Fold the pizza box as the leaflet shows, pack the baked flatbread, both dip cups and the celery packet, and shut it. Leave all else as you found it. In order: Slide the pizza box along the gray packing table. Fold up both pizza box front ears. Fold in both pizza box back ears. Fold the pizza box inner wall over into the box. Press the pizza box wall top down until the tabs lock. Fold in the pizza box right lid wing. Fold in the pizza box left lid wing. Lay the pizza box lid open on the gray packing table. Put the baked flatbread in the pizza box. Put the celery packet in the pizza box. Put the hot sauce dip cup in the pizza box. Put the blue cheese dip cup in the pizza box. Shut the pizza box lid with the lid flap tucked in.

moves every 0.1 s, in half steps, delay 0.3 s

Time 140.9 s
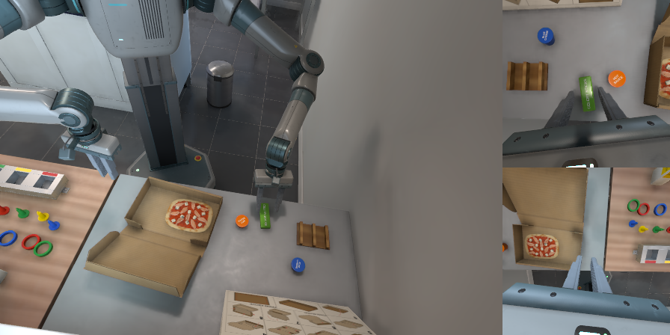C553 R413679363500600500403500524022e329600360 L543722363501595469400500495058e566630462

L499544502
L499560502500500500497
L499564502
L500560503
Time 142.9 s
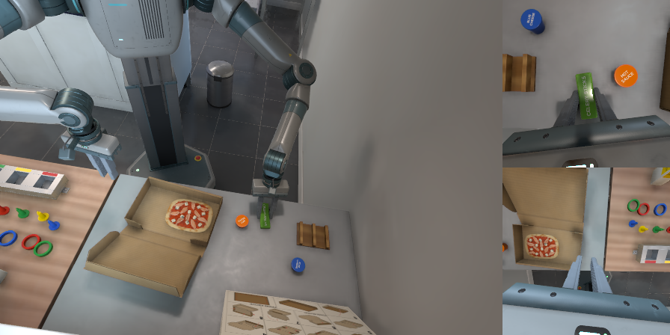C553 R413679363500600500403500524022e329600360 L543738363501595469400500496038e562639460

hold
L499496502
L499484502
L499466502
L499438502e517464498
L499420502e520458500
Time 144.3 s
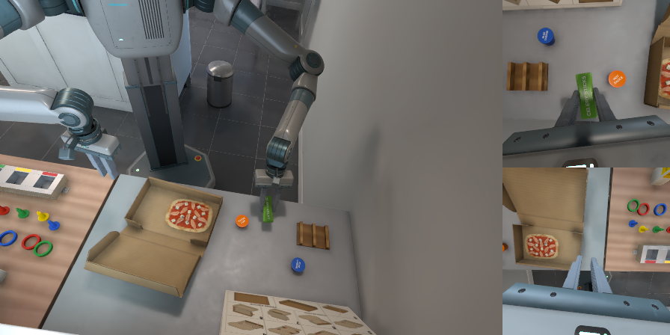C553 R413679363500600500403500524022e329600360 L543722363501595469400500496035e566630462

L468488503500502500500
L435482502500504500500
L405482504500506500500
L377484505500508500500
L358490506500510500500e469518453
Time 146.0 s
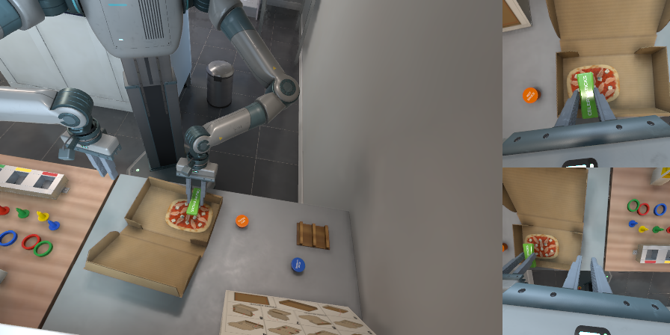C553 R413679363500600500403500524022e329600360 L473719365496595470401500514035e543642436

L363510507500510500500
L384530506e406530464
L418558507e427534483
L451578505499502502500
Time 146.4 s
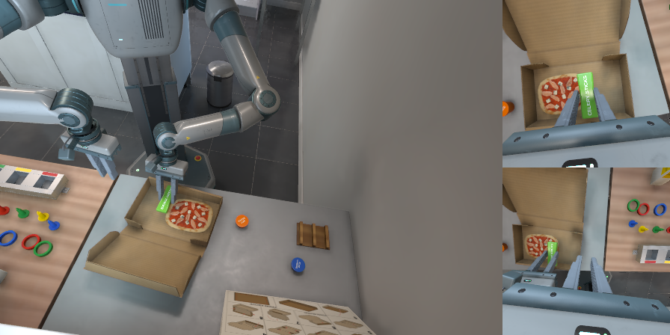C553 R413679363500600500403500524022e329600360 L447719366494595470402500521035e526647425

L479580504
L493568502
L498546503
L500526503
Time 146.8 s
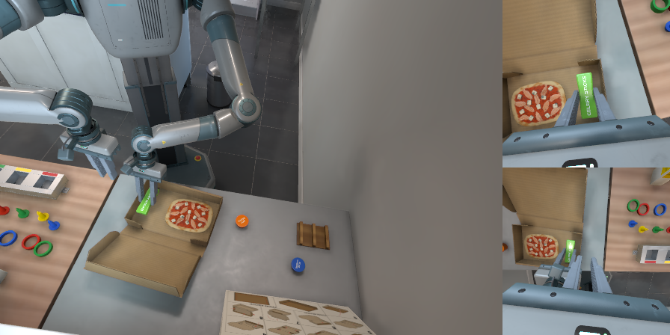C553 R412679363500600500403500524022e329600360 L431727366493595470403500523035e513652421

hold
L502502501500500500506
hold
hold
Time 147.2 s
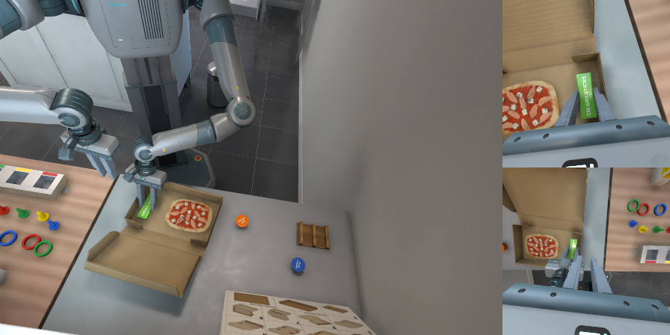C553 R413679363500600500403500524022e329600360 L430736366493595470403500524035e510657423

hold
L500498503500500500505
hold
L500496503
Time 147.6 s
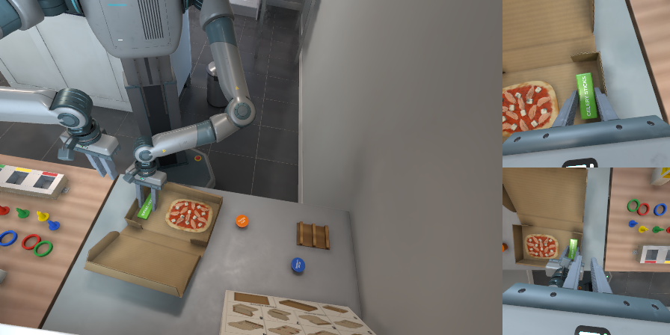C553 R412679363500600500403500524022e329600360 L430737366493595470403500524041e510657423

L500482503
L500462503
L502432501
L502410501e516458477
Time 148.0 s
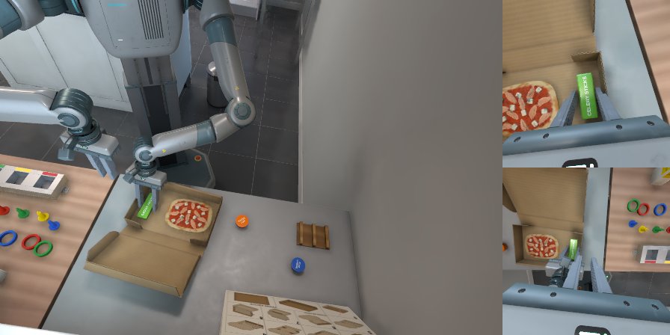C553 R412679363500600500403500524022e329600360 L430737366493595470403500524046e510657423

L502412501e514458475
L500428503e510464480
L502458504
L500478503
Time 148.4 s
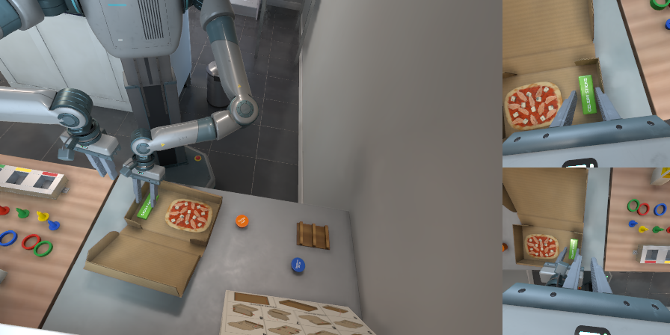C553 R412679363500600500403500524022e329600360 L430726366493595470403500524046e511654422

hold
hold
hold
hold
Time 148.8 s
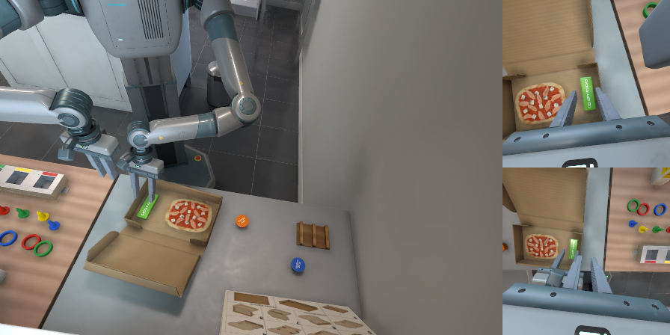C553 R412679363500600500403500524022e329600360 L430719366493595470403500524046e513649419

hold
L502498504
L505498504
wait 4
L514498501502494501500
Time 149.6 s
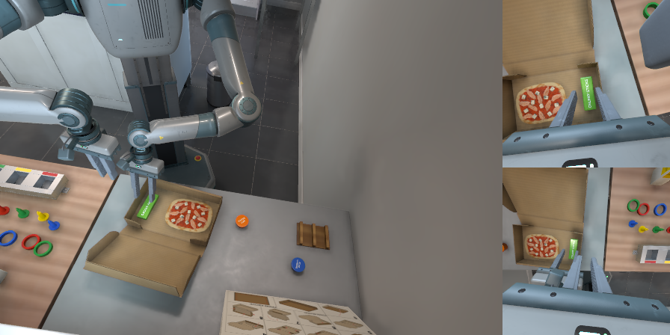C553 R412679363500600500403500524022e329600360 L430719366493595470403500524046e513649419

L534500499503486502503
L571500494508470506500
L603500492514454508504
L631500488519438512500e567498537
L644500485522426514504e570496540
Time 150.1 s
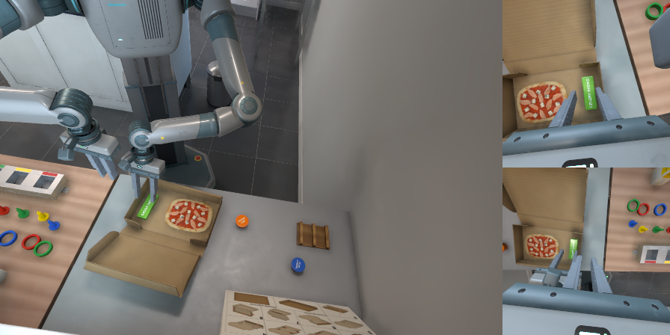C553 R412679363500600500403500524022e329600360 L432719366493595471402499521049e514649420

L649502485523420513500e568494540
L651500486525418514503
L651500486525420514500
L651500486525420514504
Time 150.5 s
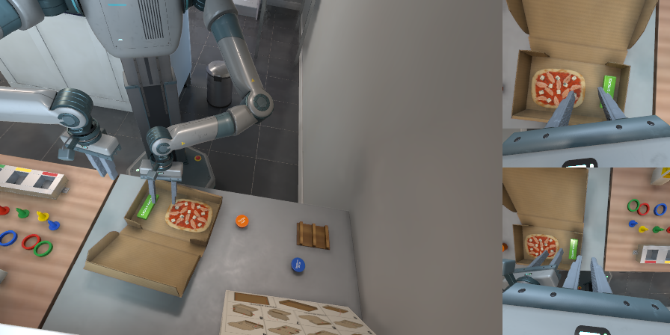C553 R413679363500600500403500524022e329600360 L451719364495597478401493490057e525649426

L649500485523420513500
L648500486523420513504
L646500485522422514500e534482519
L646500485520426513500
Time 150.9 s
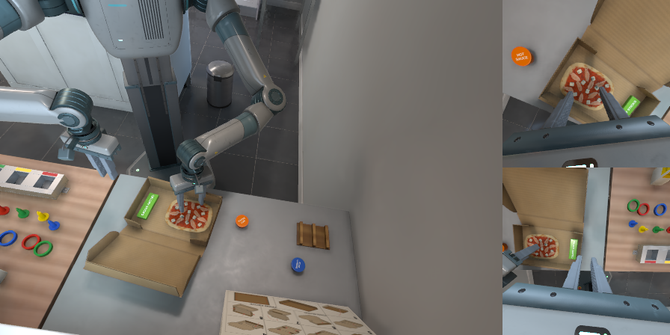C553 R413679363500600500403500524022e329600360 L476720361494599490417490445064e535648433

L639500484519434512500
L629500487515444510500
L599500491511462506500
L571498494506476502503
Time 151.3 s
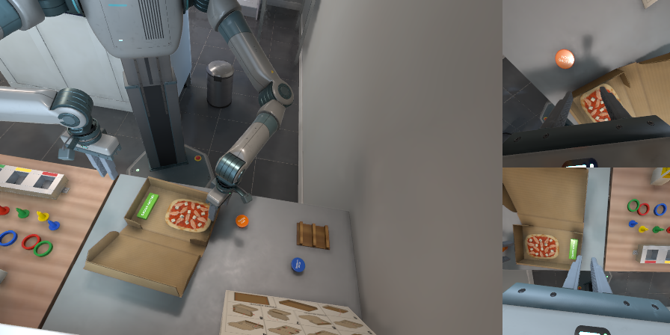C553 R413679363500600500403500524022e329600360 L500720358488599500450494413068e541646437

L537498498
hold
L504498501
hold
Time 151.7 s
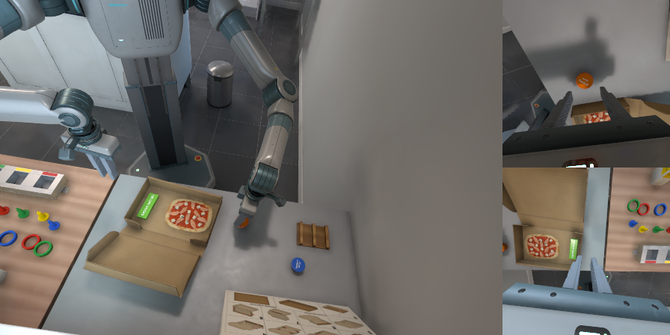C553 R413679363500600500403500524022e329600360 L518720356483598504475499403070e543644437

hold
hold
hold
hold
hold
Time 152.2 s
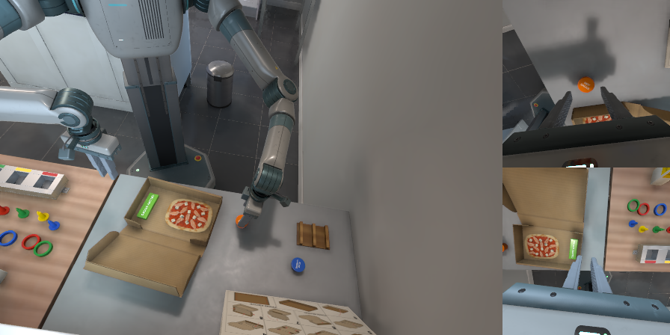C553 R413679363500600500403500524022e329600360 L521720356483599504477500403071e544643437

hold
L498496503
hold
hold
L499498502
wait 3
L499508502
L499522502
L499544502
L499560502502500501497
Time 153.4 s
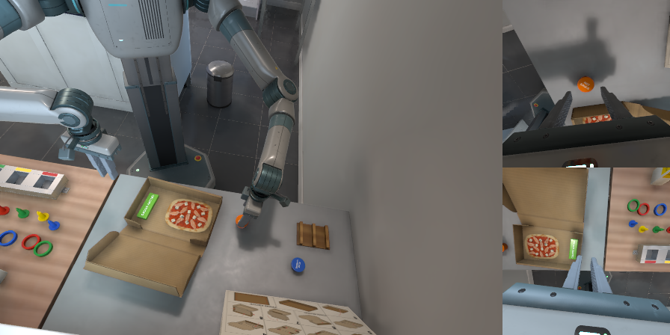C553 R413679363500600500403500524022e329600360 L520720355483599504477500403071e544643437

L499566502
L499560502500500500497
L500544503
L499528502498500499497
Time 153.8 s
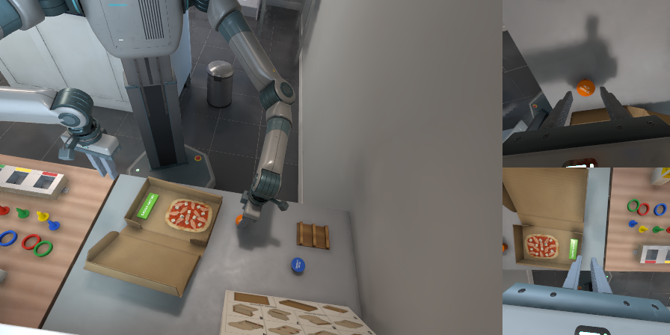C553 R413679363500600500403500524022e329600360 L520728355483598504476500403068e541646437

hold
hold
L500500503
L500498503500500500497
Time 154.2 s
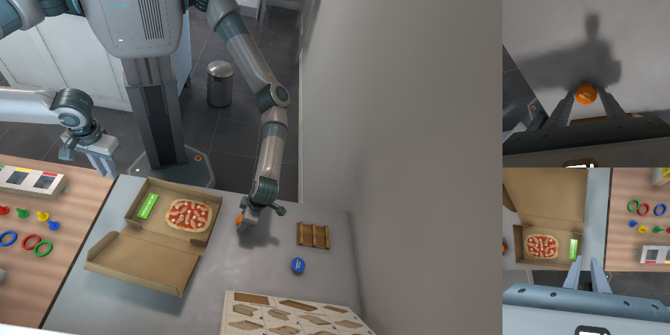C553 R413679363500600500403500524022e329600360 L520735355483598504477500403062e538649436

hold
L500498503500500500497
hold
L499498502500500500497
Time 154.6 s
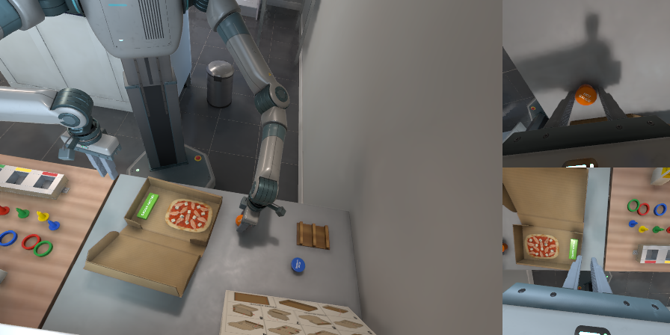C553 R413679363500600500403500524022e329600360 L520736355483598504477500403059e537649436

hold
L499498502500500500497
hold
L499496502500500500497
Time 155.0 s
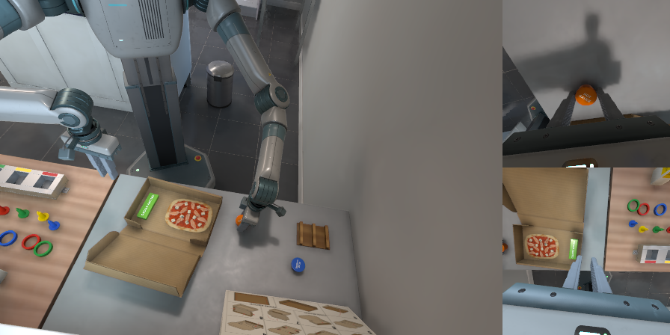C553 R413679363500600500403500524022e329600360 L520736355483598504477500403053e537649436

hold
L498496503500500500497
L499498504
L499496504498500499497
L500484503
L500466503e511482496
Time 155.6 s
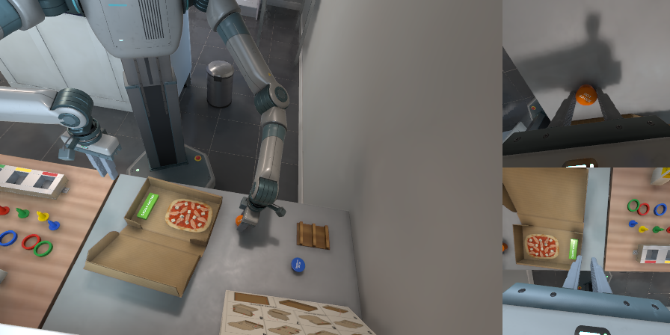C553 R413679363500600500403500524022e329600360 L520736355483598505477500403050e537649435

L502438501500500500500
L502420501
L499422502
L499438502
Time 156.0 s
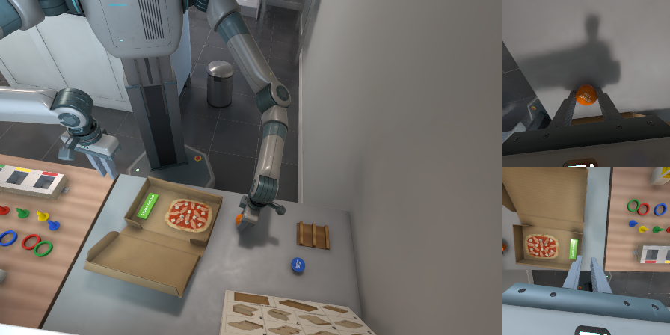C553 R413679363500600500403500524022e329600360 L520733355483599504477500403049e538649436

L499464504
L499480502
hold
hold
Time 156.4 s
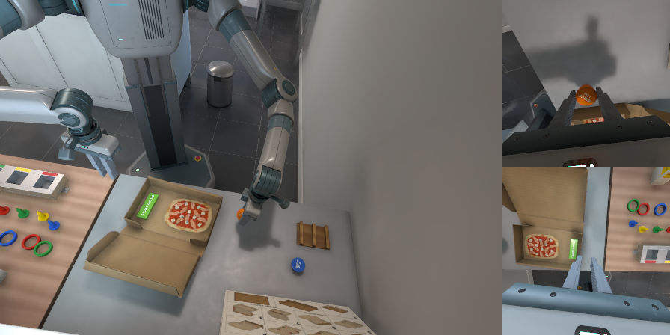C553 R413679363500600500403500524022e329600360 L520722355483599504477500403049e543644437

hold
L483496502
L463494502
L426490503
L395490501
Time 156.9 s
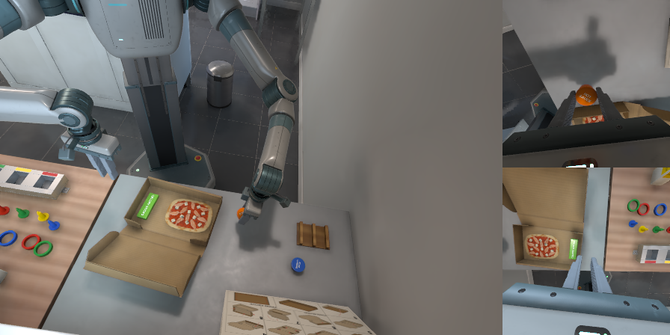C553 R413679363500600500403500524022e329600360 L520720355483598504477500403049e543643437

L366490502e459516471
L351492503
L341492502
L339492501
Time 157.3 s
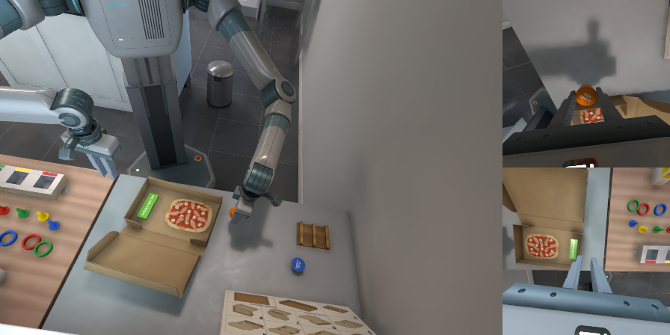C553 R413679363500600500403500524022e329600360 L511719355483598504476500403049e541645436

L339492501
L339492504e419516454
L341490502
L342490504
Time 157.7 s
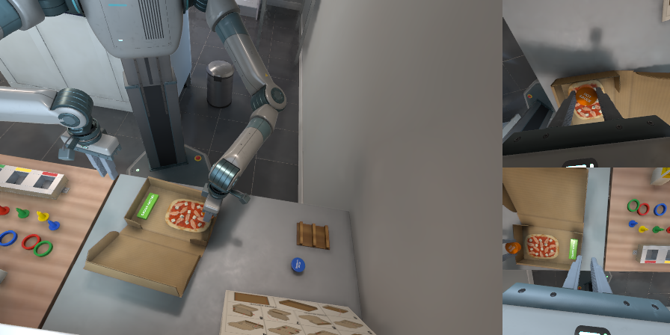C553 R413679363500600500403500524022e329600360 L486718355484599504477500403049e532648430

L354502502
L371520503
L404550503
L439574503499500502500e438526495
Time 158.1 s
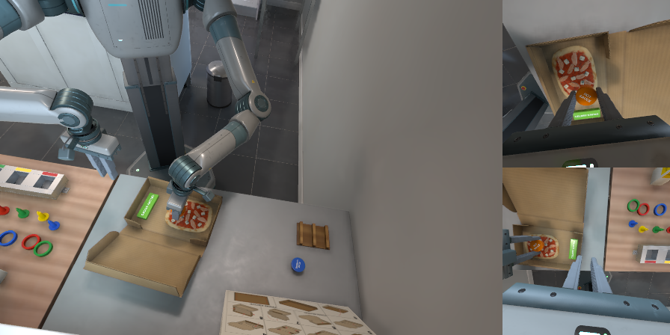C553 R413679363500600500403500524022e329600360 L459717355484599504477500403049e518651423

L471582505e459526504
L490574503
L498550503
L499528502
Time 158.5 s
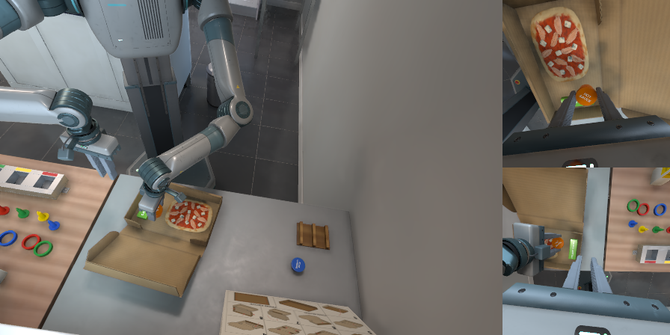C553 R412679363500600500403500524022e329600360 L441724355484599505476501403049e504655420

L500510503
L502502501
hold
L503498502500500500510
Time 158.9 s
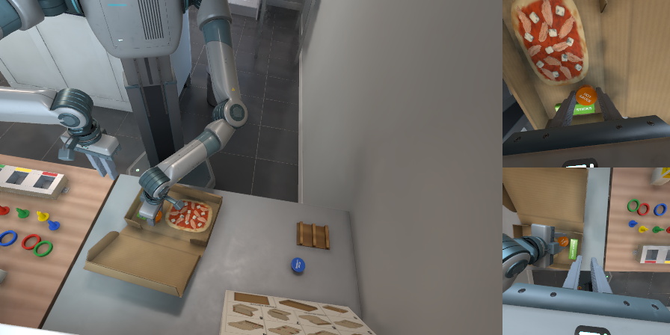C553 R413679363500600500403500524022e329600360 L439734355483598505476500403049e501658421

hold
hold
hold
L500494503
